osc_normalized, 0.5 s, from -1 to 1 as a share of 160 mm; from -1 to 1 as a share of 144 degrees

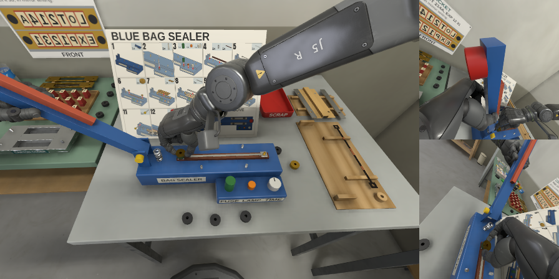R 425 45 89, 0 0 -100, 28 96 0, 10, tips 14 30 124, 15 64 125, 7 45 63, -10 43 56, -22 42 51. L 431 271 242, -3 -99 -17, -100 3 0, 16, tips 15 -25 124, 15 -66 126, 6 -45 62, -10 -43 55, -22 -41 51. Base. Head -4 40. Camera 166 -2 446, 64 -6 -77, -7 -100 2

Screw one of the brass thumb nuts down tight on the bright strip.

[0.004, -0.001, 0.001, 0.001, 0.001, -0.001, 0.81, -0.019, -0.069, 0.018, -0.006, 0.056, 0.019, 0.000, 0.000, 0.000, 0.000, 0.000, 0.000, 0.000, 0.000, 0.000, 0.003, -0.003, -0.001, 0.000, 0.000, 0.000, 0.98, 0.000, 0.000, 0.000, 0.000, 0.000, 0.000, 0.000, 0.000, 0.000, 0.000, 0.000, 0.000, 0.000, 0.000, 0.000, 0.000, 0.000, 0.000, 0.000, 0.000]
